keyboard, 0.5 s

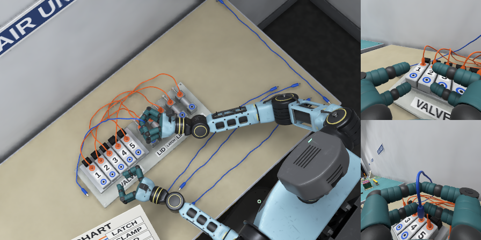R -219 1499 506, -99 -12 2, -1 22 98, 0, tips 19 -4 109, 19 6 111, -19 11 109, -19 -11 108. L -290 1593 329, -92 6 39, 39 0 92, 30, tips 19 23 109, 19 -23 109, -19 -23 109, -19 23 109. Base. Camera 1703, -4 94 33, 100 4 0

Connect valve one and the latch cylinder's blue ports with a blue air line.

R> a19 r78 s30 i10 q14 l7 L> x1
